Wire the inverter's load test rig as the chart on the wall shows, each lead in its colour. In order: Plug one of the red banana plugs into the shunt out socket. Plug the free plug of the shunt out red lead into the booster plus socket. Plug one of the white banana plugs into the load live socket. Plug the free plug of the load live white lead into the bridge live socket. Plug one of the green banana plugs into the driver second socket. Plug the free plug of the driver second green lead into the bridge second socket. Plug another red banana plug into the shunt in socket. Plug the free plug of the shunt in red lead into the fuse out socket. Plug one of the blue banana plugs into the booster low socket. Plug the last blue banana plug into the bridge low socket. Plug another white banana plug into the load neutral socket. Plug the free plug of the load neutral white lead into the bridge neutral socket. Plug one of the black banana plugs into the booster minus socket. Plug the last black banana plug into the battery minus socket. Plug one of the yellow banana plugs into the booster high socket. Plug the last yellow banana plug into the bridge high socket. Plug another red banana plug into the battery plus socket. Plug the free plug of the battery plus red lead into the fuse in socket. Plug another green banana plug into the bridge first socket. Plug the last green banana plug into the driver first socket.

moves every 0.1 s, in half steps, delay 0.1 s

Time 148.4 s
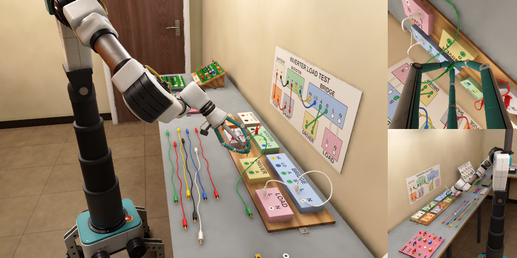C529 R552650486568571482490534594012t500487698i511506698m490505698e474567419

R498516499500500500500
hold
hold
hold
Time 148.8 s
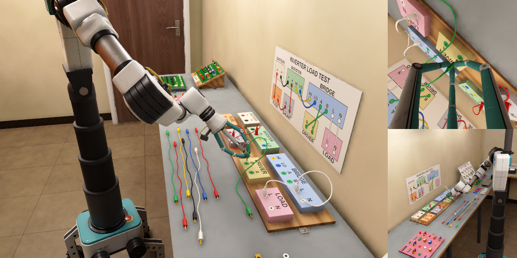C529 R552654485568571482489534593012t500487698i511506698m490505698e474568420

Ri494497497
hold
hold
hold
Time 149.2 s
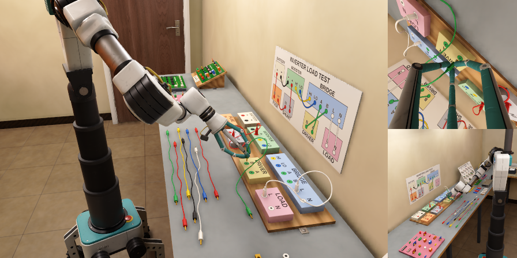C529 R552654485568571482489534593012t500487698i511505698m490505698e474568420

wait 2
R495502503498500499500
R492506504498500496500
R492510504497500495500
R493510502
